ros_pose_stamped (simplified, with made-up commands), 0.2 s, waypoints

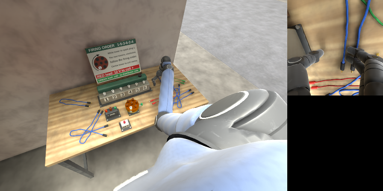R 706 -714 27, 5 10 -99, -51 -85 -11, 70, tips 0 -47 175, 15 45 177, -15 45 177. Base. Head -38 50. Camera 117 -56 899, 50 -40 -77, -62 -78 0
pose: {position: {x: 0.7059, y: -0.7141, z: 0.0266}, orientation: {x: -0.963, y: 0.264, z: -0.009, w: 0.054}}
gripper: {position: 0.0697}
thumb: {thumb_x: 0.0000, thumb_y: -0.0469, thumb_z: 0.1752}
index: {index_x: 0.0152, index_y: 0.0454, index_z: 0.1767}
middle: {middle_x: -0.0152, middle_y: 0.0453, middle_z: 0.1768}
base: {forward: 0.0000, left: 0.0000, turn_left: 0.000}
head: {pan: -0.669, tilt: 0.869}

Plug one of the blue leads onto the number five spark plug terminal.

pose: {position: {x: 0.6999, y: -0.7223, z: 0.0250}, orientation: {x: -0.963, y: 0.264, z: -0.009, w: 0.054}}
gripper: {position: 0.0701}
thumb: {thumb_x: 0.0000, thumb_y: -0.0468, thumb_z: 0.1753}
index: {index_x: 0.0152, index_y: 0.0458, index_z: 0.1767}
middle: {middle_x: -0.0152, middle_y: 0.0457, middle_z: 0.1768}
base: {forward: -0.0001, left: 0.0000, turn_left: 0.000}
